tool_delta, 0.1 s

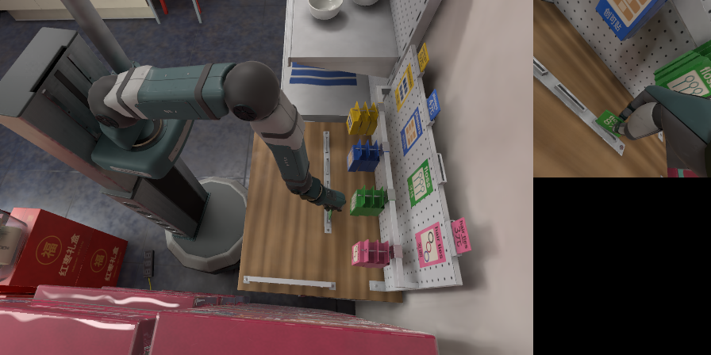R 151 925 290, -1 99 -13, 100 0 -7, 0, tips 15 42 124, 17 56 125, 6 44 67. Base. Camera 981, -7 91 41, 100 7 0

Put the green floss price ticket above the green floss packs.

R506500493500501500501t501505498i501493498m500500498 B500500500
